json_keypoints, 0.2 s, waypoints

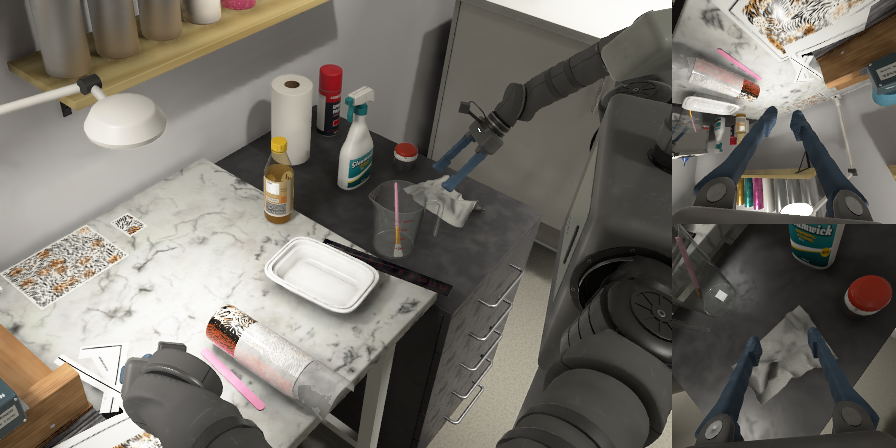R 362 -592 74, 51 34 -79, 47 -88 -8, 74. L 581 319 287, 47 -53 -71, 86 45 24, 22. Camera 201 778 1047, 23 -72 -65, -93 -35 6
{"right": {"points": [300.8, -633.5, 168.8, 340.0, -551.1, 77.9, 384.0, -633.4, 70.4]}, "left": {"points": [524.2, 382.4, 371.8, 599.1, 328.7, 292.2, 563.0, 309.7, 282.1]}}

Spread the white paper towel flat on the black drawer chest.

{"right": {"points": [283.3, -610.9, 172.6, 333.5, -538.8, 78.5, 359.8, -628.3, 70.5]}, "left": {"points": [524.3, 382.3, 371.9, 599.2, 328.6, 292.2, 563.1, 309.6, 282.2]}}
